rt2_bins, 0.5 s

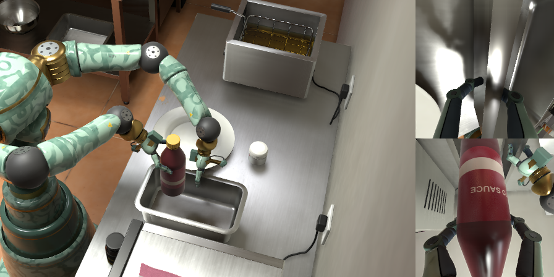R 476 77 259, 74 18 -64, -24 97 0, 53, tips 0 -33 96, 0 31 97. L 505 168 62, 9 -42 -90, 19 -88 43, 0, tips 0 4 96, 0 -6 96. Camera 885 -629 1365, -26 57 -78, 88 47 5

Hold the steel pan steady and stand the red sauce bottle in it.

0 123 136 77 128 128 163 138 128 128 128 128 128 128 128 128 128 128 128 128 255 128 128 128 128 128 128
